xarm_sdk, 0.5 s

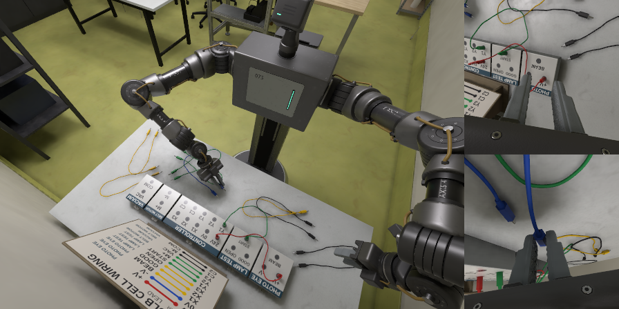R 448 -68 54, 18 63 -76, -96 27 0, 12. L 581 394 329, -12 -38 -92, 12 91 -40, 26. Base. Camera 786 137 946, -49 -22 -84, -45 89 3
right.set_servo_cartesian([448.2, -68.3, 54.0, -179.9, 40.9, -105.7])
right.set_gripper_position(96)
left.set_servo_cartesian([580.6, 394.4, 328.7, -156.6, -3.3, 170.9])
left.set_gripper_position(197)
base.move(0.0, 0.0, 0.0)

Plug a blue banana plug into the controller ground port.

right.set_servo_cartesian([432.2, -111.3, 198.3, -179.8, 42.7, -105.8])
right.set_gripper_position(0)
left.set_servo_cartesian([580.0, 394.3, 328.8, -156.6, -3.3, 171.0])
